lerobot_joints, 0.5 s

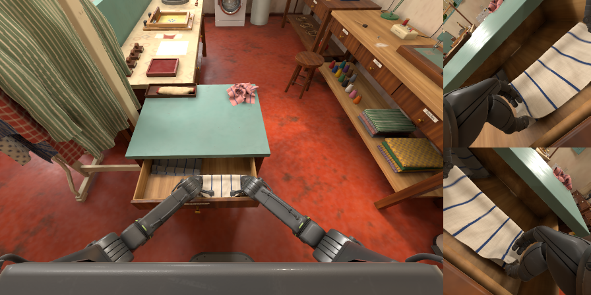R joints 12 18 -47 77 -1 -52 50, 441 -106 712, -14 0 -99, 99 1 -14, 28, tips 12 19 104, 20 59 105, 5 60 105, -8 34 55, -18 33 50. L joints 10 16 -44 77 -3 -53 49, 440 104 713, -14 0 -99, -99 -1 14, 27, tips 13 -20 104, 20 -59 105, 6 -59 105, -8 -34 55, -18 -33 49. Torso joints 840. Base. Head 0 54. Camera 126 0 1499, 58 0 -81, 0 -100 0
{"right_j1.pos": 12.1, "right_j2.pos": 17.8, "right_j3.pos": -47.3, "right_j4.pos": 76.6, "right_j5.pos": -1.1, "right_j6.pos": -51.9, "right_j7.pos": 49.6, "right_grip.pos": 34, "right_thumb_x.pos": 12.4, "right_thumb_y.pos": 19.2, "right_thumb_z.pos": 104.4, "right_index_x.pos": 19.5, "right_index_y.pos": 59.4, "right_index_z.pos": 105.2, "right_middle_x.pos": 5.1, "right_middle_y.pos": 59.5, "right_middle_z.pos": 104.7, "right_ring_x.pos": -8.0, "right_ring_y.pos": 33.6, "right_ring_z.pos": 55.3, "right_little_x.pos": -18.2, "right_little_y.pos": 33.3, "right_little_z.pos": 49.6, "left_j1.pos": 10.2, "left_j2.pos": 15.9, "left_j3.pos": -44.0, "left_j4.pos": 77.1, "left_j5.pos": -3.2, "left_j6.pos": -52.9, "left_j7.pos": 48.9, "left_grip.pos": 33, "left_thumb_x.pos": 12.9, "left_thumb_y.pos": -19.6, "left_thumb_z.pos": 104.1, "left_index_x.pos": 19.8, "left_index_y.pos": -59.3, "left_index_z.pos": 104.8, "left_middle_x.pos": 5.5, "left_middle_y.pos": -59.0, "left_middle_z.pos": 105.1, "left_ring_x.pos": -8.3, "left_ring_y.pos": -33.8, "left_ring_z.pos": 55.2, "left_little_x.pos": -18.2, "left_little_y.pos": -33.0, "left_little_z.pos": 49.5, "t1.pos": 839.5, "forward.pos": 0.0, "left.pos": 0.0, "turn_left.pos": 0.0, "pan.pos": 0.0, "tilt.pos": 54.5}

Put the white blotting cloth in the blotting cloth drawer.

{"right_j1.pos": 14.2, "right_j2.pos": 17.6, "right_j3.pos": -47.3, "right_j4.pos": 76.1, "right_j5.pos": 5.5, "right_j6.pos": -56.4, "right_j7.pos": 45.8, "right_grip.pos": 49, "right_thumb_x.pos": 12.4, "right_thumb_y.pos": 13.2, "right_thumb_z.pos": 104.4, "right_index_x.pos": 19.5, "right_index_y.pos": 65.4, "right_index_z.pos": 105.2, "right_middle_x.pos": 5.1, "right_middle_y.pos": 65.5, "right_middle_z.pos": 104.7, "right_ring_x.pos": -8.0, "right_ring_y.pos": 33.6, "right_ring_z.pos": 55.4, "right_little_x.pos": -17.5, "right_little_y.pos": 32.7, "right_little_z.pos": 50.2, "left_j1.pos": 12.2, "left_j2.pos": 15.7, "left_j3.pos": -43.9, "left_j4.pos": 76.6, "left_j5.pos": 3.1, "left_j6.pos": -57.5, "left_j7.pos": 45.1, "left_grip.pos": 50, "left_thumb_x.pos": 12.9, "left_thumb_y.pos": -12.6, "left_thumb_z.pos": 104.1, "left_index_x.pos": 19.8, "left_index_y.pos": -65.3, "left_index_z.pos": 104.8, "left_middle_x.pos": 5.5, "left_middle_y.pos": -66.0, "left_middle_z.pos": 105.0, "left_ring_x.pos": -8.4, "left_ring_y.pos": -34.1, "left_ring_z.pos": 54.4, "left_little_x.pos": -18.2, "left_little_y.pos": -33.0, "left_little_z.pos": 49.5, "t1.pos": 839.6, "forward.pos": 0.0, "left.pos": 0.0, "turn_left.pos": 0.0, "pan.pos": 0.1, "tilt.pos": 54.4}
